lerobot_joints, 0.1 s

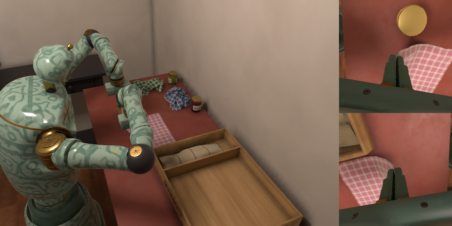R joints 115 41 -81 126 -118 122 134, 411 -144 120, 1 -1 -100, -100 0 -1, 2. L joints 134 36 -102 125 142 -98 24, 407 118 121, 1 0 -100, 100 -1 1, 2. Torso joints 198. Base. Camera 239 -1020 906, 28 75 -60, 93 -35 -1
{"right_j1.pos": 114.6, "right_j2.pos": 41.0, "right_j3.pos": -80.9, "right_j4.pos": 126.0, "right_j5.pos": -117.8, "right_j6.pos": 121.8, "right_j7.pos": 134.5, "right_grip.pos": 2, "left_j1.pos": 134.0, "left_j2.pos": 35.9, "left_j3.pos": -101.9, "left_j4.pos": 124.7, "left_j5.pos": 141.9, "left_j6.pos": -97.9, "left_j7.pos": 24.1, "left_grip.pos": 2, "t1.pos": 197.6, "forward.pos": 0.0, "left.pos": 0.0, "turn_left.pos": 0.0}

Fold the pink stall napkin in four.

{"right_j1.pos": 113.8, "right_j2.pos": 41.3, "right_j3.pos": -79.9, "right_j4.pos": 129.2, "right_j5.pos": -117.4, "right_j6.pos": 122.0, "right_j7.pos": 137.4, "right_grip.pos": 3, "left_j1.pos": 134.5, "left_j2.pos": 36.3, "left_j3.pos": -101.8, "left_j4.pos": 127.9, "left_j5.pos": 141.6, "left_j6.pos": -96.7, "left_j7.pos": 26.1, "left_grip.pos": 3, "t1.pos": 197.6, "forward.pos": 0.2, "left.pos": 0.0, "turn_left.pos": 0.0}
